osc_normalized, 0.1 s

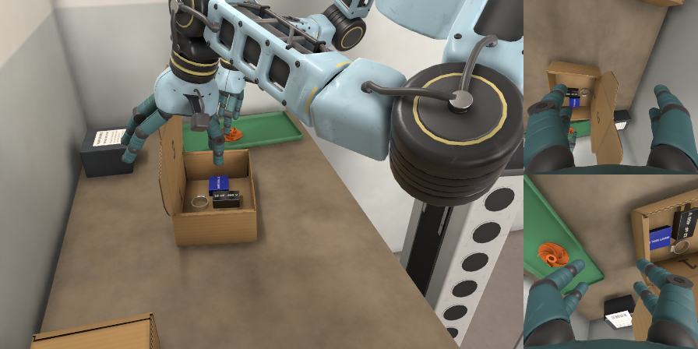R 412 -199 125, 20 -1 -98, 27 96 4, 68, tips 19 -42 131, 19 42 131, -19 42 131, -19 -42 131. L 482 151 250, 30 -17 -94, 93 26 25, 112, tips 19 66 131, 19 -66 131, -19 -66 131, -19 66 131. Base. Camera 393 693 554, -7 -83 -55, -100 8 -1

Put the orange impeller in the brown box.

[-0.003, -0.054, -0.009, -0.026, 0.005, 0.165, -0.24, 0.000, 0.000, 0.000, 0.000, 0.000, 0.000, 0.000, 0.000, 0.000, 0.000, 0.000, 0.000, 0.000, 0.000, 0.000, 0.000, 0.000, 0.000, -1.00, 0.000, 0.000, 0.000, 0.000, 0.000, 0.000, 0.000, 0.000, 0.000, 0.000, 0.000, 0.000, 0.000, 0.000, 0.000]
